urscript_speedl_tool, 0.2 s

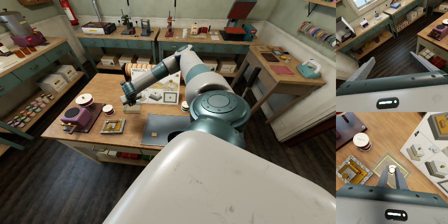R -278 632 588, -27 87 41, 84 0 55, 23. L -567 213 -327, -72 58 38, 56 16 81, 128. Base. Head -59 51. Camera 770, 0 78 63, 100 0 0

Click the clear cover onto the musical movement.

speedl(in_tool([0.006, -0.224, -0.051, 0.00, 0.00, 0.00]), a=5) # right
rq_move(233) # right
speedl(in_tool([0.000, -0.002, 0.002, 0.00, 0.00, 0.00]), a=5) # left
rq_move(0) # left
set_base([0.000, 0.000, 0.00])
set_head([0.00, 0.00])
